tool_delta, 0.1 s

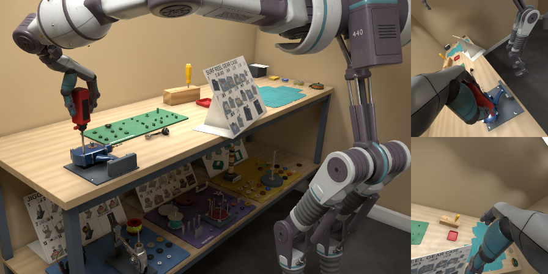R 167 17 1770, 0 100 0, -44 0 90, 119, tips 21 -14 152, 30 130 154, 6 130 155. L -369 365 1130, -3 100 -3, -66 -4 -75, 35, tips 29 -28 153, 28 -85 154, 5 -81 153. Base. Camera 584, 1 37 93, 100 -3 0

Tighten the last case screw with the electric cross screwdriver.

R501500500t500500500 L499500500500500500484t494465489i502523493m500504498 B500500500
